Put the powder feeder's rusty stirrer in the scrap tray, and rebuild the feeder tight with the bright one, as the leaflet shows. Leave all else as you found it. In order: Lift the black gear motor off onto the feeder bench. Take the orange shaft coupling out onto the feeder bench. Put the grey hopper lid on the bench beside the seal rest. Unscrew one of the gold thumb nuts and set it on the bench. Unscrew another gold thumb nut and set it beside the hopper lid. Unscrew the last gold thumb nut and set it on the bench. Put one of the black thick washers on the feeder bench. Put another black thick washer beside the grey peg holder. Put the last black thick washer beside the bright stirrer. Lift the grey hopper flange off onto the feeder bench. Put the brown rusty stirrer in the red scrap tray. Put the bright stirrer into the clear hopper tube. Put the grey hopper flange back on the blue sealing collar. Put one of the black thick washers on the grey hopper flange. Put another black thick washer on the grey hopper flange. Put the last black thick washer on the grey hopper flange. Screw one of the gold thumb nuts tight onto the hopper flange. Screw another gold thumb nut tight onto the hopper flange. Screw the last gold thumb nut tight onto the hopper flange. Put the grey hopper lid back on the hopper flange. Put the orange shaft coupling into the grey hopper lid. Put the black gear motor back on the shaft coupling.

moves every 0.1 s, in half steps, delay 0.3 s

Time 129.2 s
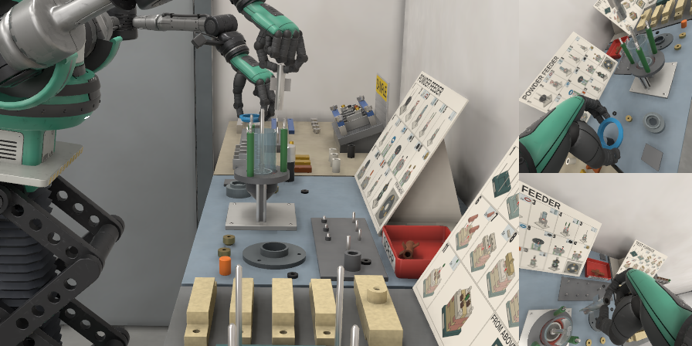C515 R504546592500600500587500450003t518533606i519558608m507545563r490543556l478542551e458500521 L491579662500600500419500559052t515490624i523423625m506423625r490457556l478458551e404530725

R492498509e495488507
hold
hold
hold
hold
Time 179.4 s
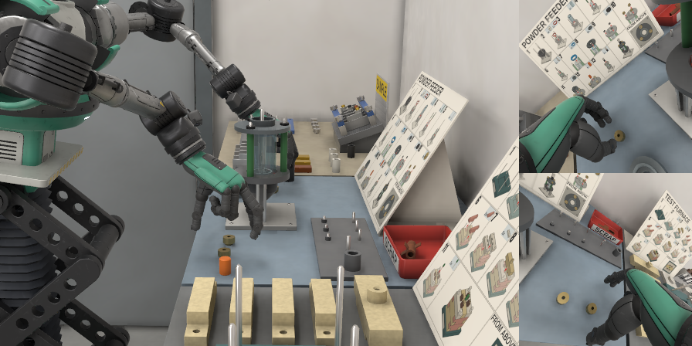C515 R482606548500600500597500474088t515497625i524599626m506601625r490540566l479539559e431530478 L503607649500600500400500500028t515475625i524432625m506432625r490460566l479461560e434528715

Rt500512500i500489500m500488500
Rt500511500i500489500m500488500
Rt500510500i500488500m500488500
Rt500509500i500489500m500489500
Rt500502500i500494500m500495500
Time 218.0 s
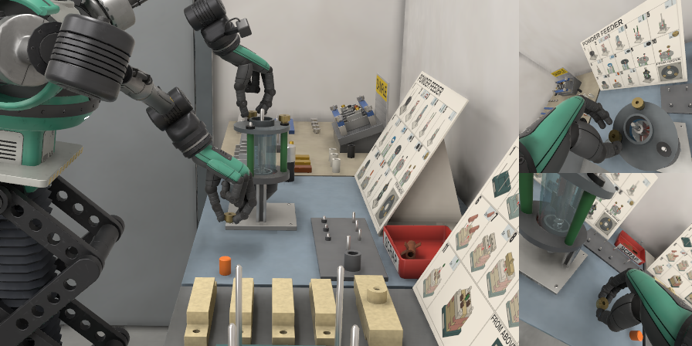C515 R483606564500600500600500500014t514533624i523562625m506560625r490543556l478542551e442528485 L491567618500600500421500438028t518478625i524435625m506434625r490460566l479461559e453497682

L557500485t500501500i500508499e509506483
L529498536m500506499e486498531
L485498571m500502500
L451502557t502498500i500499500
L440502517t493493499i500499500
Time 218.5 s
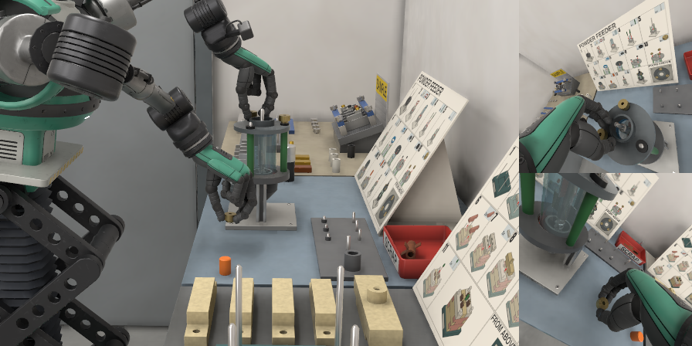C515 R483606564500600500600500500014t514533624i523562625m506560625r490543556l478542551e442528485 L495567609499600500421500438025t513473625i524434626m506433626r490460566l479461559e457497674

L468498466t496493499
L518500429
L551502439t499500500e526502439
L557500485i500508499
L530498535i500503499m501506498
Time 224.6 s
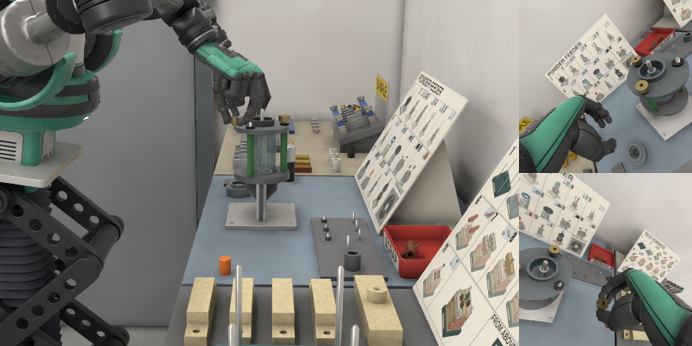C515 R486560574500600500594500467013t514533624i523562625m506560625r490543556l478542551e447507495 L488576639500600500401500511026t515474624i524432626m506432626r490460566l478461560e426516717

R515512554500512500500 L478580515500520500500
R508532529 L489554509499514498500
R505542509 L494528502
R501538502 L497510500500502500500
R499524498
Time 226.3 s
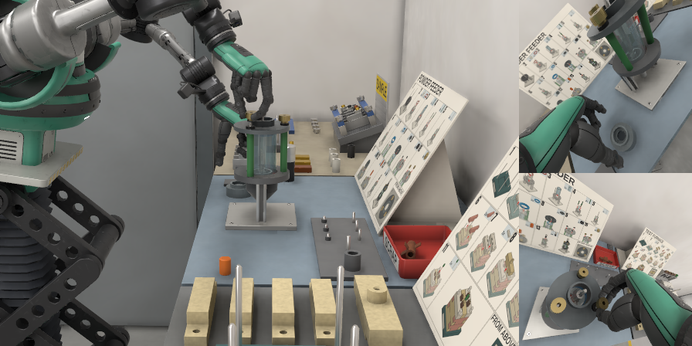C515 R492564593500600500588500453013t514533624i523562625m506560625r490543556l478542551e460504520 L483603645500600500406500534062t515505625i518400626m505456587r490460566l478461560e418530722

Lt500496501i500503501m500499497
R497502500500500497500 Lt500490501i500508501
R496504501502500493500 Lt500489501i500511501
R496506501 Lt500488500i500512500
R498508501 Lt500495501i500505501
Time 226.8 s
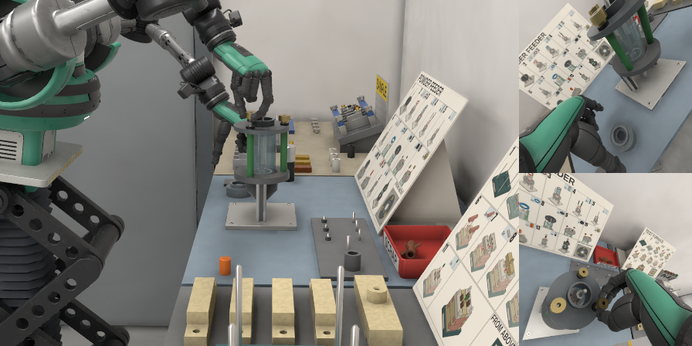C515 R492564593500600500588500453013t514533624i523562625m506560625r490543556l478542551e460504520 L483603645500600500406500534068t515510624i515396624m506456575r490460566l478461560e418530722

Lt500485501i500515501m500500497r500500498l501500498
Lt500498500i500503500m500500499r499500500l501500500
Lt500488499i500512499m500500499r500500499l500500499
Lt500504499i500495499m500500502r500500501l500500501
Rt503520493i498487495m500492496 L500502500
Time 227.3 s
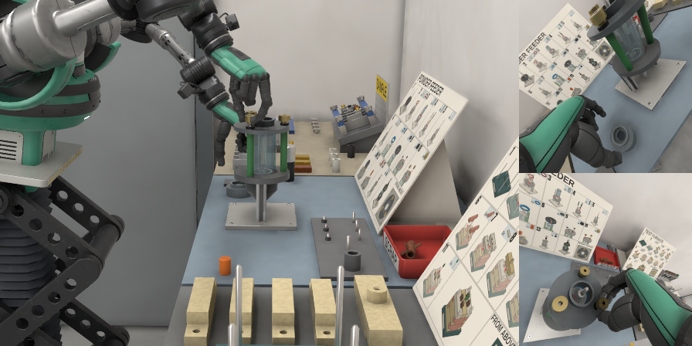C515 R491566593503600501588498453014t514532624i523562625m506560625r490543556l478542551e460505520 L483603645500600500406500534041t515492625i515415626m506456573r490460565l479461559e418530722

R500502500500504500500t505534484i497480491m499485492r500500501l500500501 L502518499m500500501
R500504500500514500500t507542477i497475489m499481490 L502538499t500503500
R500504500498542501500t507543476i497476488r499500500e507488541 L502552499
R501500502498562501500t505533484i499481492m500487493r500500499e500462564 L500556497e518524494
R501500504500540500500t501512496i503491497m499496498 L502548499
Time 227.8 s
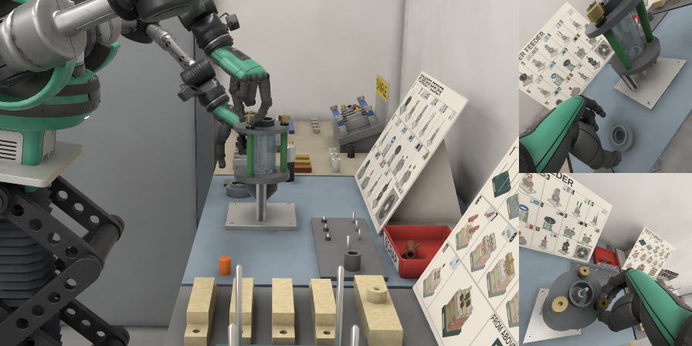C515 R491566593503600501587498452012t514533624i523561625m505559624r490543557l478542551e461505521 L484605644500600500406500534045t515494624i515412625m506456574r490460566l479461559e418530722

R502498503500502500500t501500500i502500500m499501500r501500500e493482511 L500536500t500498500i500504500
R509498508500480503500t501498500i501501500m499501500e495492494 L502518499t500495500i500506500
R517496515501478504500t501498500i501501500m499501500 Li500506500
R521494519501486504500t501499500i501502500m500502500 Lt500496500i500506500
R517494522i500501500 Lt500496500i500505500
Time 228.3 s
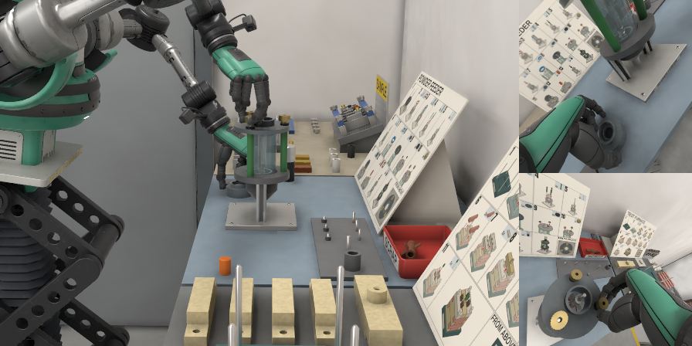C515 R491566593502600500573498432016t513531624i522563625m506560624r490543557l478542552e460500529 L484617644500600500406499534044t515494624i515414625m506456574r490460566l479461559e423534720

R499496524500498500500 Li500505500
R481498518t501499500i500501500m500501500r500498502l500499502 Lt500492500i500508500
R458500480i501500500m500502500r500497503l500498504 Lt501474496i502526495m500500497r500500498l500500498
R448502441 Lt504457488i505541486r500500497
R477502432m499493498r499500502l501499502 Lt504452485i506544483m500500497l501500497
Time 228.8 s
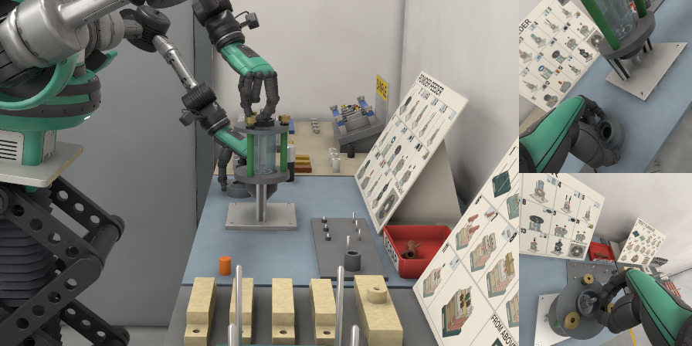C515 R494565598500600500579500438020t514529624i522566625m506563625r491543557l478542552e461500531 L484617644500600500406500534037t515490625i515420625m506456574r490460566l479461559e423534720

R521500453m500494499r499500502l501500501e489500460 Lt505451483i507547481m500500497r500500497
R555498505m500499500r500500502l501500501 Lm500500497r500500497l501499498
R557500552m500501500r500500502l500500502 L501498502t504453483i507548480m500500497r500500497l501500498
R519500569r500500502 L502490503t503455484m500500497r500500497l500500498
R481498553t516508500r500500502l500500502 L502476503t503456485i507551480m500500497l500500498
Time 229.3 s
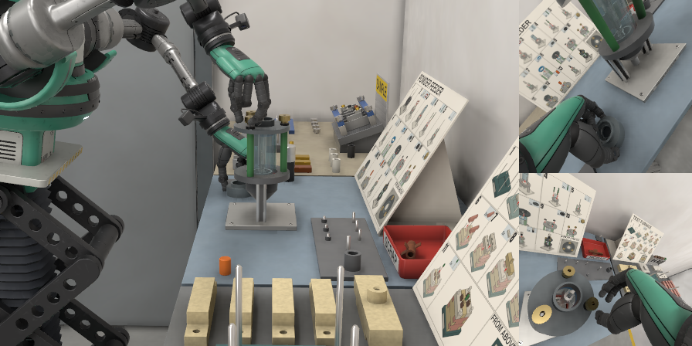C515 R492565588500600500579500438021t514528624i524565625m506564625r490540561l478540556e458499521 L484617644500600500406500534033t515486624i515420625m506456570r490460562l479461556e423534720

R446500497t507506499r500500502 L501462502m500500497r500499497l500500498
R438500444t501502500r500500502e481486444 L499452498
R472500430t499500500 L498456497m500499497l500499498
R520500451m500495499r500500501 L496466498
R556500506m500499500 L498482501r499499499
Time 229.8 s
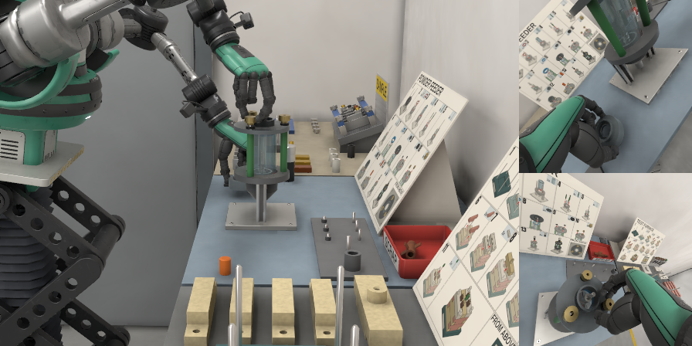C515 R491565596500600500579500438026t517528624i524567626m507572626r490540564l478540558e461500530 L485612645500600500406500534032t515484624i515419625m506456565r490460558l479460553e421533721

R558502554r500500501l501499501
R521500568 L502502503
R480496552t515509501 Lr500499499l500499499
R445500495e492486496
R439500446t501502500
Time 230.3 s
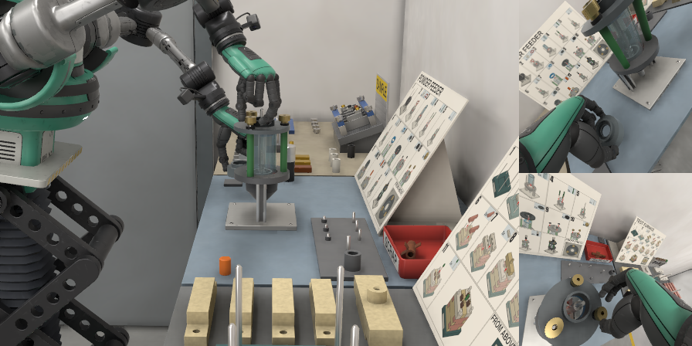C515 R496565594499600500579501439031t506519624i524565625m506565625r490540565l479539559e460501526 L484606644500600500406500534033t515484624i515419625m506455563r490459557l478459551e419532722

R474500431t499500500
R521500453m500495499
R555500505m500499500
R558502554
R519500569e515500564
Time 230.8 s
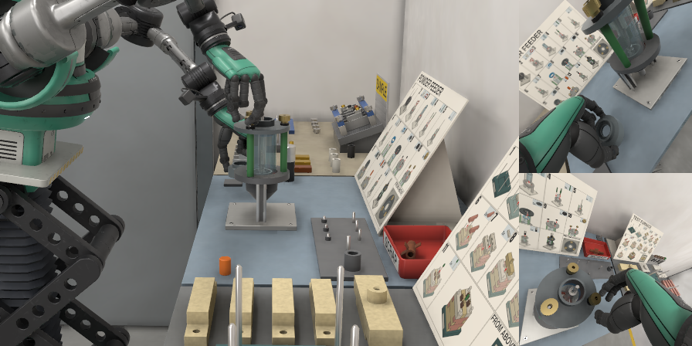C515 R489565589501600501579500438022t516529624i524566626m506566625r490540566l479539560e459499523 L484606644500600500406500534033t515484624i515419625m506455563r490458556l478458551e419532722

R478496553t516509500e505490547
R445500495t506506499
R441502445t501502500
R474502431t499500500
R521498453m500495499
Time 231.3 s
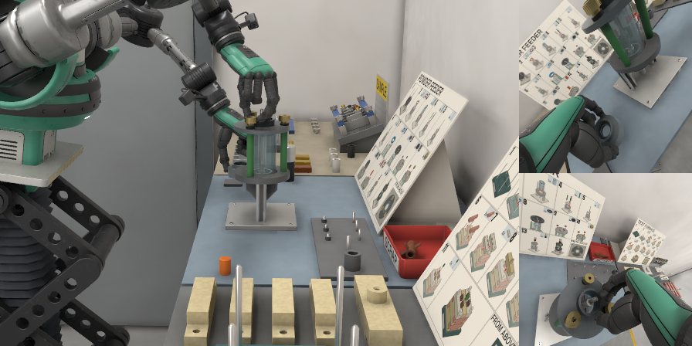C515 R493565598500600500579500438025t516528624i524570626m506566625r490540566l479539560e461500531 L484606645500600500406500534033t515484624i515419625m506455563r490458556l478458551e419532722

R553498506m500499500
R557504552
R519502569e515500564
R481496553t515509501e505490547
R446500497
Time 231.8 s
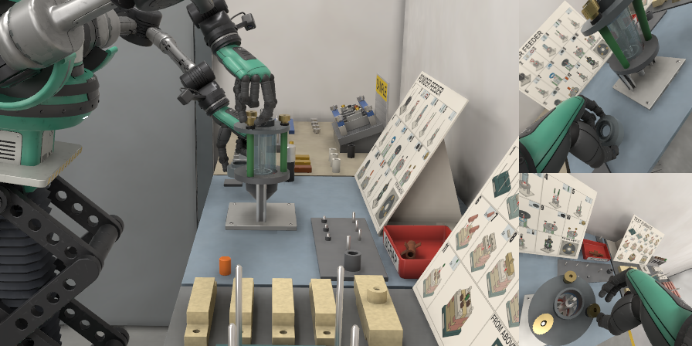C515 R494566590499600500579500438026t505524624i524565625m506565625r490540566l479539560e459500522 L484606644500600500406500534033t515484624i515419625m506455563r490458556l478458551e419532722

R438500444t501502500
R472502430t499500500
R521498453
R555500508
R558502554e516502556
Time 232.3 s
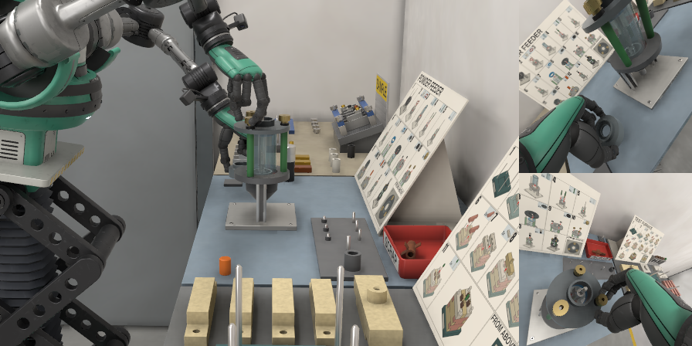C515 R488566592501600500579500438025t516529625i525570626m506567626r490540566l479539560e460499526 L484606644500600500406500534033t515484624i515419625m506455563r490458556l478458551e419532722

R521500568e515500564
R480496552t516509500e506494546
R445502495t506506499
R435502447t501501500
R448504447
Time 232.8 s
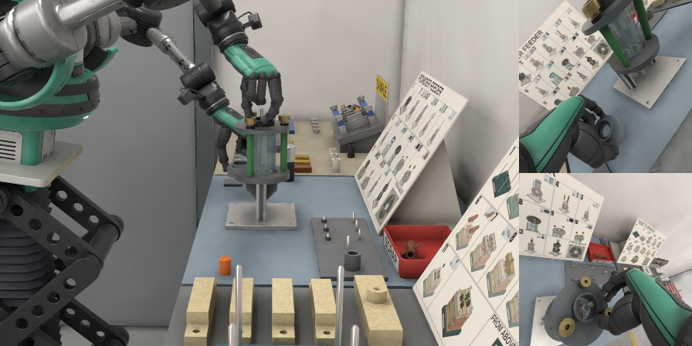C515 R495566597500600500579500438025t513526625i524565625m506565625r490540566l479539560e461500529 L484606644500600500406500534033t515484624i515419625m506455563r490458556l478458551e419532722

Rt498499500
R492498499t499500500i499494499
hold
Ri500497499
hold
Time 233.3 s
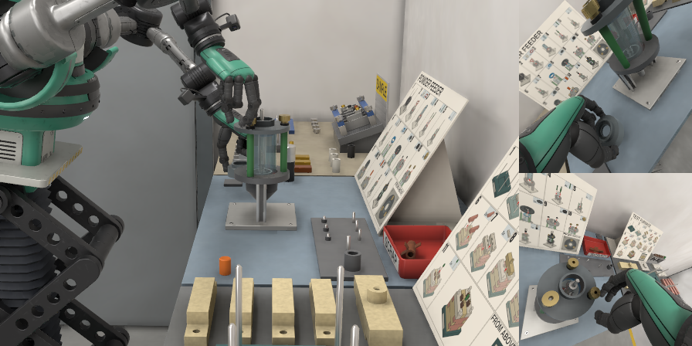C515 R485566590501600501579500438023t515528625i524566626m506565625r490540566l479539560e459499523 L484606644500600500406500534033t515484624i515419625m506455563r490458556l478458551e419532722

hold
Ri500499500 L500498500
hold
hold
hold
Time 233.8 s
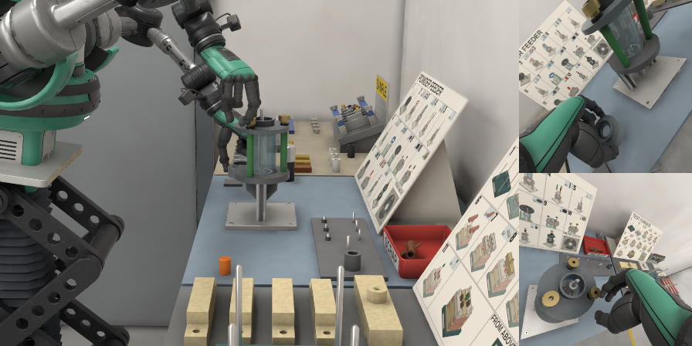C515 R486566590500600500578500438022t515528625i524564625m506565625r490540566l479539560e459499523 L484606644500600500406500534033t515484624i515419625m506455563r490458556l478458551e419532722

R524498486
R549498479i501499500
R563500509i501501500
R557502549e518506558 L502500499
R519498566e513494564
R478498553500500497500t516510500i500501500e505492545
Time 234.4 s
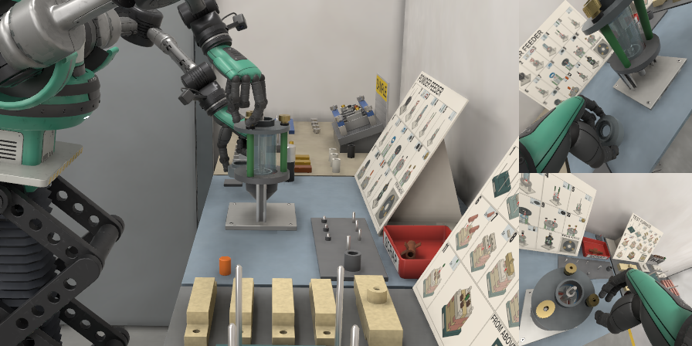C515 R490566588500600500579500438022t515528625i524564625m506565625r490540566l479539560e459500521 L484606644500600500406500534033t515484624i515419625m506455563r490458556l478458551e419532722

R445500498
R439502446t501502500i499498500
R472502430t499499500
R520500451t498499500m500495498
R553500506
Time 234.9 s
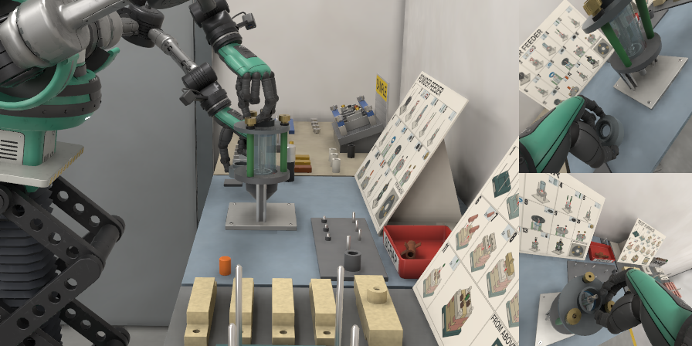C515 R492566598501600500579499439026t517529624i525570626m507570627r490540566l479539560e461500530 L485607645500600500406500534033t515484624i515419625m506455563r490458556l478458551e419532722

R558502554e518504558
R519500569m500501500
R479496555t516509501
R445502495
R441502445t501502500
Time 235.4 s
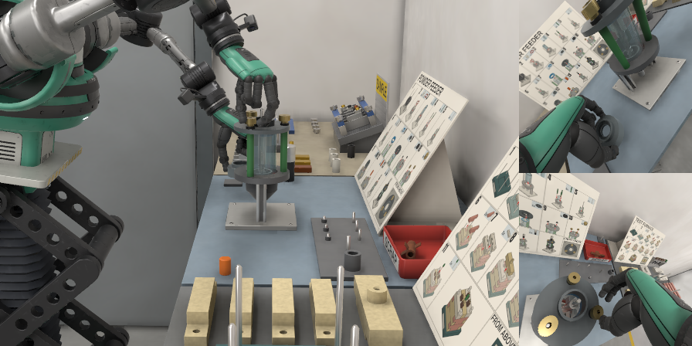C515 R495566592499600500579501439030t501520624i523565626m507565625r490540566l479539560e460501526 L484606644500600500406500534033t515484624i515419625m506455563r490458556l478458551e419532722

R474502431t499500500
R520498454m499495499
R553498506t499499500m500499500e504502512 L498498501
R557504552
R521500568
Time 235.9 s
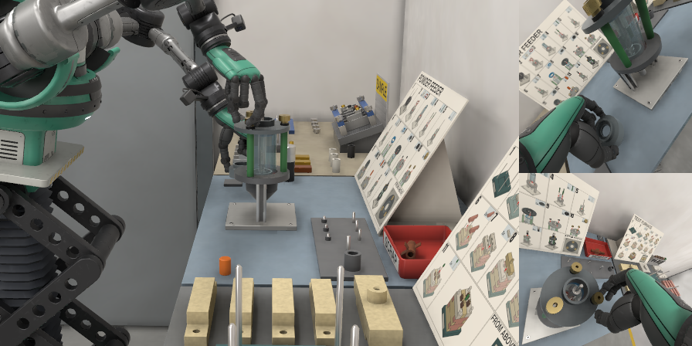C515 R488566590501600500579500439023t516529625i524567626m507567625r490540566l479539560e459500523 L484606644500600500406500534033t515484624i515419625m506455563r490458556l478458551e419532722

R479498555t516508500
R446500497
R438502444
R474504431t499500500m499496499e481494438
R521498453i499495499m499495499
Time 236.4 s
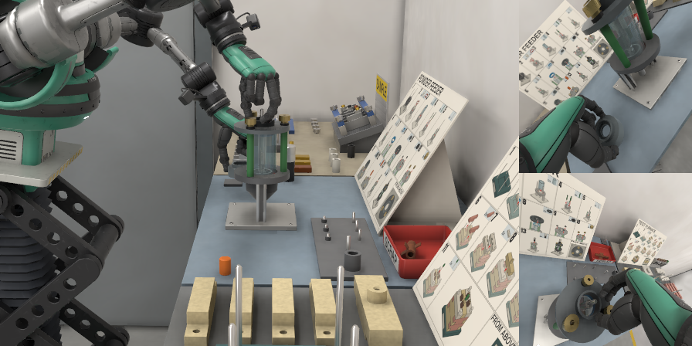C515 R494566598500600500579500438025t514527625i524567626m507566625r490540566l479539560e462501531 L484606644500600500406500534033t515484624i515419625m506455563r490458556l478458551e419532722

R553498506
R557502552
R521500568
R480496552t515509501
R445502495t505506500
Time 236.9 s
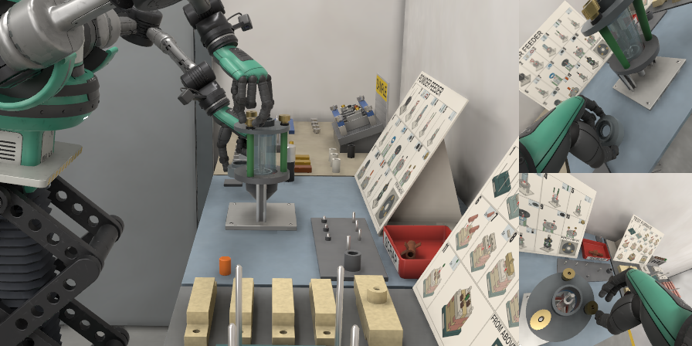C515 R493566589500600500579500439024t511526624i524565626m506565625r490540566l479539560e459501522 L484606644500600500406500534033t515484624i515419625m506455563r490458556l478458551e419532722

R438502444i500499500e483490447
R474502431t499500500i500496499e481494438
R520498454e489500460
R555500508i499497499e507508512
R558504551e518508555
